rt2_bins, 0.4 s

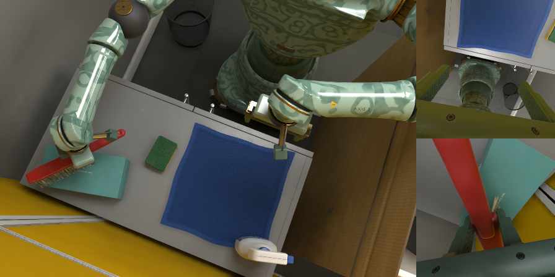R 698 -414 145, 18 -17 -97, 67 74 -1, 36. L 475 27 295, 0 0 -100, 0 -100 0, 110. Camera 722 -45 1134, -19 -7 -98, -37 93 1

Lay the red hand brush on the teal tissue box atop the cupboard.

0 128 128 119 128 128 128 255 128 128 128 128 128 128 0
